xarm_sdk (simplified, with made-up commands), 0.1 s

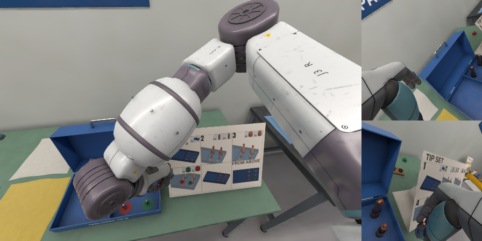R 417 30 155, -1 -1 -100, 57 -82 0, 5, tips 22 44 153, 30 70 154, 6 69 154. L 487 496 357, 1 1 -100, -90 44 -1, 119, tips 22 14 152, 30 -130 154, 6 -130 154. Base. Head -10 42. Camera 198 -15 649, 73 -13 -67, -17 -98 0
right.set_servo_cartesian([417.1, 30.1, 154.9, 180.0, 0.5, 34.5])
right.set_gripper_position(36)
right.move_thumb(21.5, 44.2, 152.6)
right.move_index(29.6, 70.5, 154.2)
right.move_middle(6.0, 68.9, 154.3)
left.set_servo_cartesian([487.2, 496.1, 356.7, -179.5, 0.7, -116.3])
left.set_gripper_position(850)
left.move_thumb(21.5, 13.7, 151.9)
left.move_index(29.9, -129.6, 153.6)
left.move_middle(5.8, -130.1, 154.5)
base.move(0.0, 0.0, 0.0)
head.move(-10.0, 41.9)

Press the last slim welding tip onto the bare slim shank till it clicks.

right.set_servo_cartesian([422.7, 43.5, 155.9, 179.9, -0.2, 42.0])
right.set_gripper_position(0)
right.move_thumb(21.6, 53.8, 149.6)
right.move_index(29.1, 64.6, 152.1)
right.move_middle(5.8, 65.3, 152.5)
left.set_servo_cartesian([487.1, 496.1, 356.9, -179.4, 0.7, -116.3])
